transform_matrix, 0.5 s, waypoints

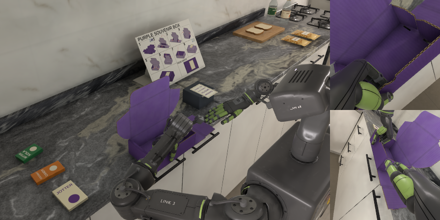R 404 -270 959, 14 20 -97, 49 84 24, 28, tips 55 104 74, 27 143 97, 4 150 106, -17 142 101, -39 121 88. L 465 24 937, -14 3 -99, -98 14 14, 0, tips 16 -37 124, 22 -50 125, 4 -49 125, -12 -46 121, -28 -49 109. Base. Camera -127 659 1759, 57 -59 -57, -72 -70 0
right matrix: -0.860 0.491 0.135 0.404 0.510 0.836 0.203 -0.270 -0.013 0.244 -0.970 0.959; gripper: 0.028; thumb: 0.055 0.104 0.074; index: 0.027 0.143 0.097; middle: 0.004 0.150 0.106; ring: -0.017 0.142 0.101; little: -0.039 0.121 0.088
left matrix: -0.140 -0.980 -0.141 0.465 -0.990 0.137 0.030 0.024 -0.011 0.144 -0.990 0.937; gripper: 0.000; thumb: 0.016 -0.037 0.124; index: 0.022 -0.050 0.125; middle: 0.004 -0.049 0.125; ring: -0.012 -0.046 0.121; little: -0.028 -0.049 0.109
base: 0.000 0.000 0.000

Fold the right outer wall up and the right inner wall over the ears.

right matrix: -0.809 0.571 0.136 0.398 0.587 0.787 0.190 -0.299 0.002 0.234 -0.972 0.952; thumb: 0.056 0.103 0.074; middle: 0.004 0.153 0.102; ring: -0.018 0.145 0.097; little: -0.040 0.123 0.085
left matrix: -0.141 -0.979 -0.144 0.465 -0.990 0.138 0.032 0.024 -0.011 0.147 -0.989 0.934; thumb: 0.019 -0.067 0.110; index: 0.019 -0.031 0.116; middle: 0.005 -0.045 0.123; ring: -0.012 -0.044 0.120; little: -0.028 -0.050 0.109
